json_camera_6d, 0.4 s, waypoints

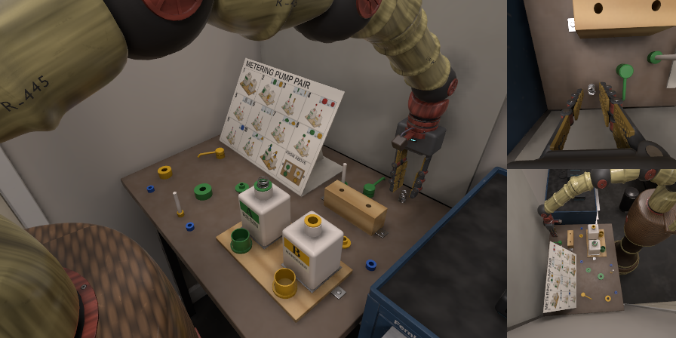R 392 44 834, 7 80 59, -62 -43 66, 34. Base. Camera 610, -8 -80 -59
{"arm": {"position": [0.392, 0.044, 0.834], "rotation": [-0.778, 0.419, -0.469, -0.624, -0.425, 0.655], "gripper": 0.034}, "base": [0.000, 0.000, 0.000]}

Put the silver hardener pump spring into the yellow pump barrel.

{"arm": {"position": [0.393, 0.055, 0.841], "rotation": [-0.778, 0.417, -0.470, -0.624, -0.426, 0.655], "gripper": 0.013}, "base": [0.001, 0.000, 0.000]}
